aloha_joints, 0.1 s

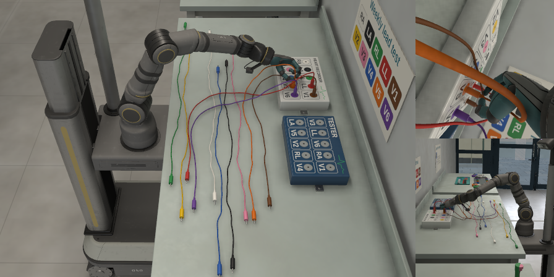R joints 7 18 33 98 -96 36 29, 621 83 931, 56 -68 -47, 78 62 3, 2, tips 15 29 91, 15 50 92, 6 37 63. Torso joints 358. Base. Camera 333 -1155 1917, -1 69 -72, 100 1 -1
[0.128, 0.318, 0.569, 1.706, -1.675, 0.625, 0.511, 0.03, 0.015, 0.029, 0.091, 0.015, 0.050, 0.092, 0.006, 0.037, 0.063, 0.358, 0.000, 0.000, 0.000]

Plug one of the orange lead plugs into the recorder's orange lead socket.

[0.127, 0.321, 0.567, 1.714, -1.690, 0.625, 0.528, 0.00, 0.015, 0.033, 0.090, 0.016, 0.047, 0.091, 0.006, 0.037, 0.062, 0.358, 0.000, 0.000, 0.000]
